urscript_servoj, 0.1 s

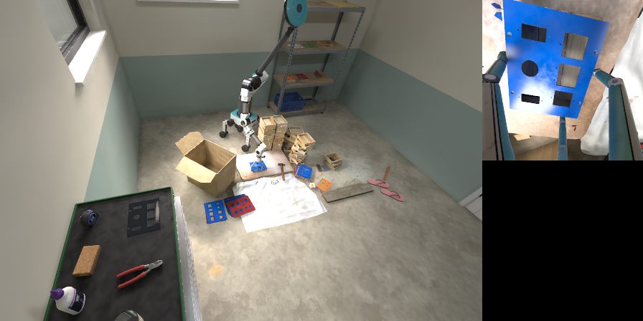R joints 37 15 -10 56 18 -62 51, 547 -380 62, 0 0 -100, 62 -79 0, 145, tips 0 -119 190, 46 30 205, -55 31 200. Torso joints 35. Base. Camera 1414 -1884 1911, -42 57 -71, 76 64 7
servoj([0.6485, 0.2681, -0.1677, 0.9818, 0.3166, -1.0815, 0.8927])
rq_move(44)
set_thumb([0.000, -0.119, 0.190])
set_index([0.046, 0.030, 0.205])
set_middle([-0.055, 0.031, 0.200])
set_torso([0.035])
set_base([0.000, 0.000, 0.0000])

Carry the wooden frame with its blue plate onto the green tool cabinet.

servoj([0.6381, 0.2720, -0.1612, 1.0130, 0.3179, -1.1033, 0.8942])
rq_move(65)
set_thumb([0.000, -0.105, 0.197])
set_index([0.033, 0.011, 0.204])
set_middle([-0.051, 0.030, 0.200])
set_base([0.000, 0.000, 0.0004])
